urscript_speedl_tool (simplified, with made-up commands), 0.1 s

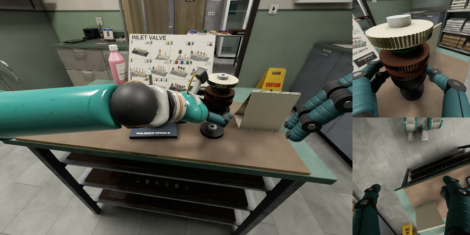R 218 110 94, 0 100 0, -88 0 47, 126, tips 0 -75 146, 12 74 147, -12 74 147. L 111 200 309, 75 38 55, 54 14 -83, 72, tips 0 37 146, 12 -59 147, -12 -46 147. Base. Camera 305, 0 60 80, 100 0 0

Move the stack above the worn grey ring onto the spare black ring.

right: speedl(in_tool([0.000, 0.000, 0.000, 0.00, 0.00, 0.00]), a=5)
right: rq_move(0)
right: set_thumb([0.000, 0.000, 0.000])
right: set_index([0.000, 0.000, 0.000])
right: set_middle([0.000, 0.000, 0.000])
left: speedl(in_tool([-0.101, 0.011, 0.050, 0.00, 0.00, 0.00]), a=5)
left: rq_move(138)
left: set_thumb([0.000, 0.000, 0.000])
left: set_index([0.000, 0.000, 0.000])
left: set_middle([0.000, 0.000, 0.000])
set_base([0.000, 0.000, 0.00])
